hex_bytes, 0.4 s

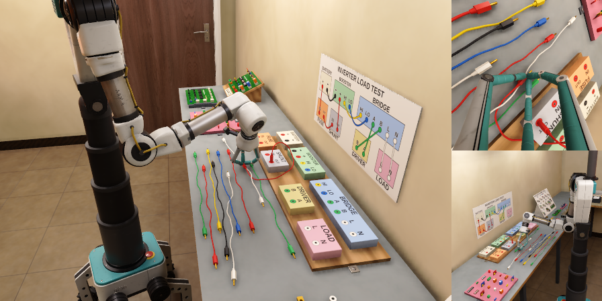R 58 679 1167, -6 86 51, 81 -25 53, 2, tips 0 -8 197, 5 3 197, -4 8 199. Base. Camera 703, -1 47 88, 100 2 0

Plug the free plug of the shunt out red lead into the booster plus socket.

7E97EF828800800800FFF8008008007F47FE7FF800800800800800800
